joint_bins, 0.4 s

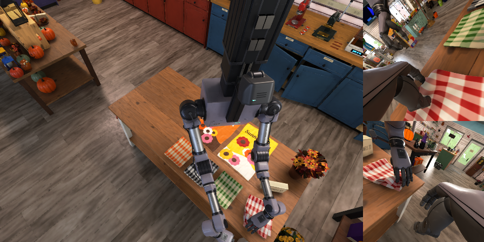R joints 37 -12 48 26 -69 -52, 595 -42 113, -14 10 -98, 57 82 0, 40, tips 15 19 125, 23 74 126, 5 74 125, -13 75 122, -34 76 110. L joints 23 0 60 36 -68 -82, 539 174 35, 10 3 -99, -32 95 0, 42, tips 15 -31 124, 23 -71 125, 5 -105 125, -16 -110 121, -40 -102 103. Torso joints 598. Base. Camera 679 -320 1494, -56 5 -83, 8 100 0

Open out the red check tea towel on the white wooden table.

128 128 128 128 128 128 107 128 128 128 128 128 128 128 128 128 128 128 128 128 128 128 127 128 130 128 127 129 98 128 127 128 128 131 128 128 133 128 129 134 129 129 130 129 128 128 128 128
